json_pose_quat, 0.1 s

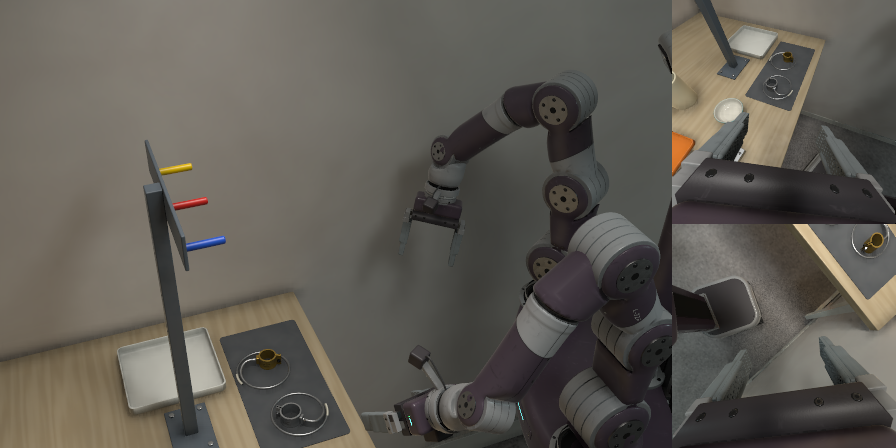R 311 -283 181, 16 24 -96, 98 -15 12, 94. L 377 152 185, 54 -54 -65, -78 -62 -13, 94. Base. Camera 418 1023 1154, 5 -82 -57, -100 -6 0
{"right": {"position": [0.311, -0.283, 0.181], "rotation": [0.040, -0.744, -0.652, -0.141], "gripper": 0.094}, "left": {"position": [0.377, 0.152, 0.185], "rotation": [0.126, 0.807, -0.419, 0.398], "gripper": 0.094}, "base": [0.000, 0.000, 0.000]}

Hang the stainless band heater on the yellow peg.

{"right": {"position": [0.309, -0.283, 0.181], "rotation": [0.039, -0.744, -0.652, -0.143]}, "left": {"position": [0.375, 0.152, 0.186], "rotation": [0.125, 0.806, -0.419, 0.399]}, "base": [0.014, 0.004, -0.026]}
